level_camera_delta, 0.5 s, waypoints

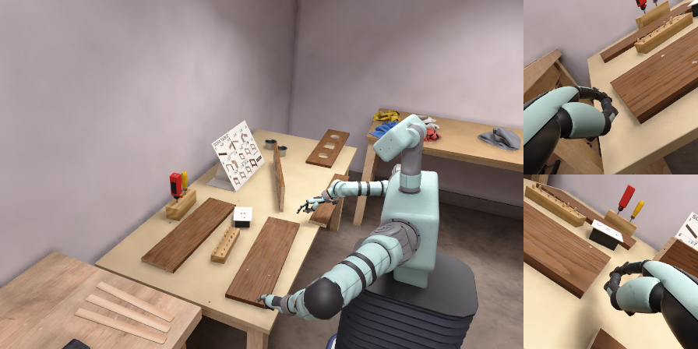R 267 1016 1483, -25 94 -24, -93 -17 31, 0, tips 27 65 79, 24 92 102, 5 34 54. L 74 1018 905, -6 94 35, 93 17 -31, 0, tips 28 -65 80, 24 -92 102, 4 -34 54. Base. Camera 1787, 2 47 88, 100 -4 0

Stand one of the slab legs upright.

R499513498i500501500m500500501 L500513502t500500500i499500500m500500500 B500500500
